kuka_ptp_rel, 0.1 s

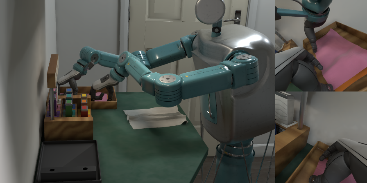R joints 84 7 -43 58 38 -68 43, 758 -48 819, 1 37 -93, 100 -5 -1, 28, tips 15 17 124, 15 78 125, 6 43 74. L joints 97 14 -80 93 47 -77 83, 614 -38 819, -2 -24 -97, -100 0 2, 27, tips 15 -18 124, 15 -76 125, 6 -43 75. Torso joints 132. Base. Camera 802 1559 1416, -20 -93 -32, -98 20 4

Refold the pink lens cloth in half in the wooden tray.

R: PTP_REL {A1 -0.25, A2 0.22, A3 -0.01, A4 0.73, A5 -0.09, A6 -0.29, A7 0.30}
R: GRIP(22.5)
R: SET_thumb({thumb_x 0.0, thumb_y 1.1, thumb_z 0.0})
L: PTP_REL {A1 0.00, A2 -0.10, A3 0.04, A4 -0.41, A5 0.04, A6 0.18, A7 -0.26}
L: GRIP(22.3)
L: SET_index({index_x 0.0, index_y 1.3, index_z 0.9})
